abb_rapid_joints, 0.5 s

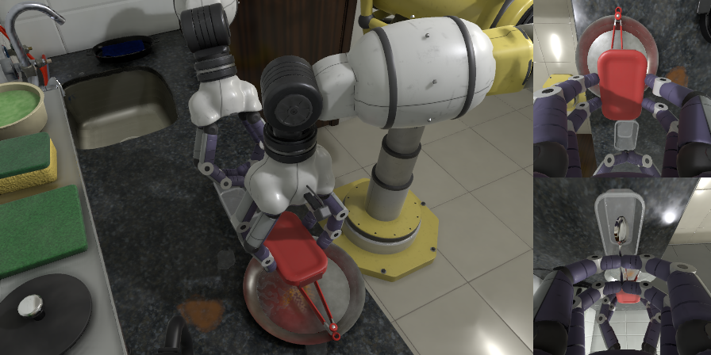R joints 102 13 -93 71 -70 66 71, 837 104 972, 12 47 -88, -97 25 0, 0, tips 30 -11 209, 29 8 209, -29 12 209, -29 -13 211. L joints 120 21 -124 67 -59 84 22, 862 294 977, 1 6 -100, 98 -22 0, 91, tips 29 58 234, 29 -59 234, -29 -58 234, -29 58 234. Torso joints 519. Camera 1198 647 1663, -43 -54 -72, -78 62 0
T_ROB_R: MoveAbsJ [101.6,12.7,-93.1,70.5,-69.9,65.9,70.5], vmax, fine, tool0;
T_ROB_R: g_MoveTo 0.0;
T_ROB_R: Set_thumb [29.5,-11.2,209.5];
T_ROB_R: Set_index [29.5,8.3,209.1];
T_ROB_R: Set_middle [-29.5,12.0,208.9];
T_ROB_R: Set_ring [-29.5,-13.4,211.0];
T_ROB_L: MoveAbsJ [119.6,21.5,-124.3,66.7,-59.3,83.8,22.4], vmax, fine, tool0;
T_ROB_L: g_MoveTo 90.9;
T_ROB_L: Set_thumb [29.5,58.0,234.0];
T_ROB_L: Set_index [29.5,-58.6,234.2];
T_ROB_L: Set_middle [-29.5,-58.5,233.9];
T_ROB_L: Set_ring [-29.5,58.1,234.0];
Set_torso [518.9];

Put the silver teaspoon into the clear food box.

T_ROB_R: MoveAbsJ [94.4,23.6,-89.4,82.5,-71.6,51.1,68.7], vmax, fine, tool0;
T_ROB_R: Set_thumb [29.5,-5.6,206.1];
T_ROB_R: Set_index [29.5,0.3,205.1];
T_ROB_R: Set_middle [-29.5,-3.7,199.5];
T_ROB_R: Set_ring [-29.5,7.6,195.0];
T_ROB_L: g_MoveTo 76.4;
T_ROB_L: Set_thumb [29.5,35.3,229.5];
T_ROB_L: Set_index [29.5,-23.4,226.6];
T_ROB_L: Set_middle [-29.5,-23.4,226.3];
T_ROB_L: Set_ring [-29.5,24.4,226.7];
